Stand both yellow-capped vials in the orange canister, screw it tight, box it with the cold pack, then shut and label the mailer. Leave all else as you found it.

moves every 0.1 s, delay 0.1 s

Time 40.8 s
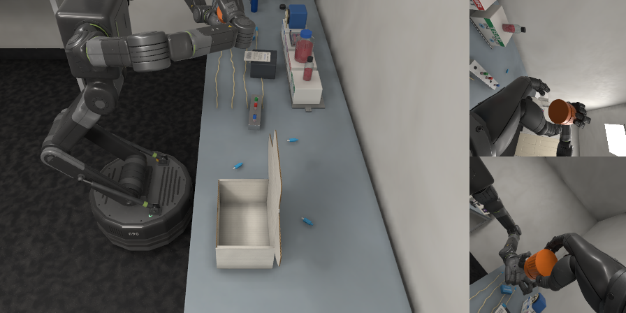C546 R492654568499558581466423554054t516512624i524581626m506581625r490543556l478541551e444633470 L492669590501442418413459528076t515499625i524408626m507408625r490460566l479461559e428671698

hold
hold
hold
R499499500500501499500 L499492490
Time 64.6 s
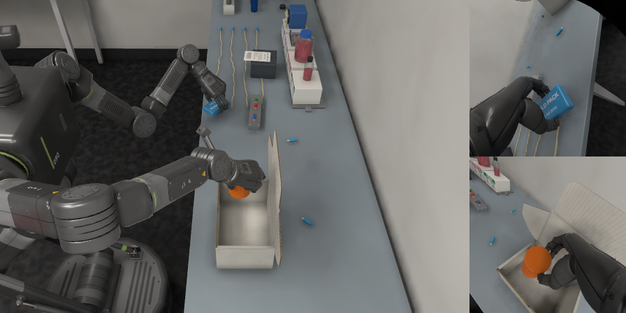C546 R505704421493597524594498535043t515518624i524581626m506571624r490543556l478542551e438633342 L482740551518597519429500570053t515487624i524419625m506419625r490457556l478458551e415728510

R502510500498500502500
R503523500496500503500
R502539500497500503500
R501547500e511531503
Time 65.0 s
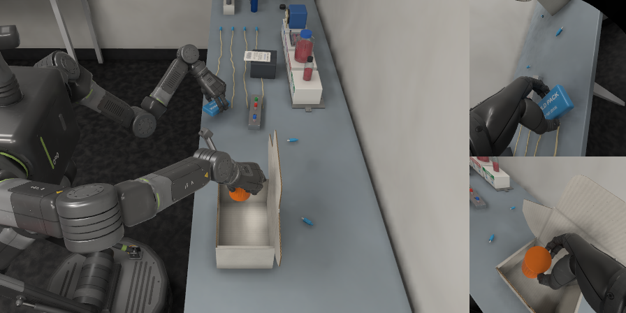C546 R506709421490597522594501535043t515518624i524581626m506571624r490543556l478542551e440635344 L482740550518597519429500570053t515487624i524419625m506419625r490457556l478458551e415728510

R499551499e511533503
R499548499e509534503
R499538499e506530501
R498530499t502520496i497482497m501497500e504526500
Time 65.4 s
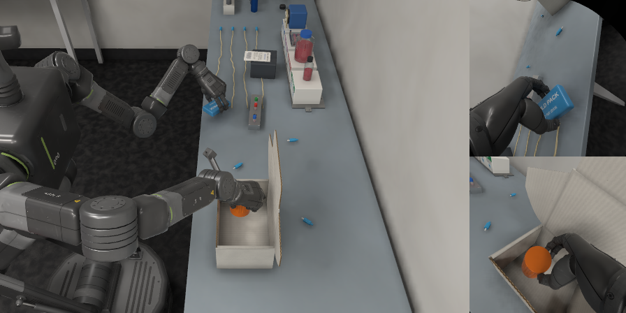C546 R506730421489597521594503535043t515518624i524581626m506571624r490543556l478542551e445650346 L482740551518597519429500570053t515487624i524419625m506419625r490457556l478458551e415728510

R499520499
R500510499
R499505499
hold
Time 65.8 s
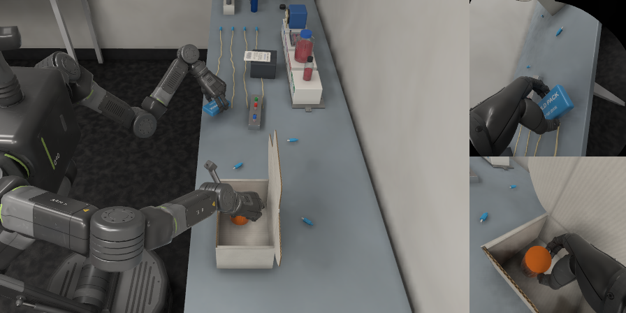C546 R506738421489597521594503535042t515518624i523581626m506571625r490543556l478542551e445655346 L482740551518597519429500570053t515487624i524419625m506419625r490457556l478458551e415728510

hold
hold
hold
R498501499
hold
